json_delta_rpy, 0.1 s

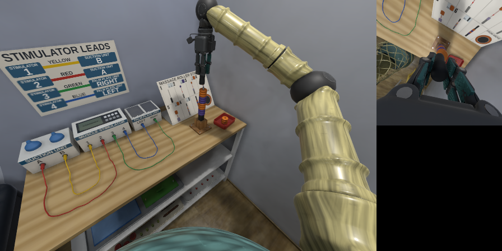R 817 -189 383, 0 0 -100, 66 -75 0, 28. Head -9 40. Camera 134 -13 615, 76 -11 -65, -15 -99 0

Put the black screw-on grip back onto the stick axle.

{"arm": {"position": {"x": 1.8, "y": -3.2, "z": -2.5}, "rotation": {"roll": 0.0, "pitch": 0.0, "yaw": -4.5}, "grip": 0.17}}
